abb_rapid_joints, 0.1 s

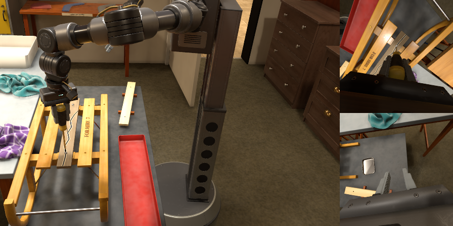R joints 81 65 -123 122 -18 -38 -77, 479 -340 995, 55 17 -82, 30 -95 1, 34. L joints 105 60 -124 86 -70 9 59, 501 528 1081, 0 0 -100, 83 55 0, 29. Torso joints 915. Base. Camera 179 1481 1744, -5 -84 -54, -100 0 8
T_ROB_R: MoveAbsJ [81.1,64.6,-122.6,121.6,-18.2,-38.2,-76.6], vmax, fine, tool0;
T_ROB_R: g_MoveTo 34.3;
T_ROB_L: MoveAbsJ [105.3,59.6,-123.9,86.2,-70.0,9.1,59.5], vmax, fine, tool0;
T_ROB_L: g_MoveTo 28.8;
Set_torso [915.4];
Set_base [0.0,0.0,0.0];

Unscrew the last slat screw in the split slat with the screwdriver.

T_ROB_R: MoveAbsJ [80.7,64.5,-122.6,121.3,-17.7,-38.2,-77.0], vmax, fine, tool0;
T_ROB_L: MoveAbsJ [107.3,58.8,-128.0,86.8,-67.5,9.9,30.7], vmax, fine, tool0;
T_ROB_L: g_MoveTo 0.2;
Set_torso [917.7];
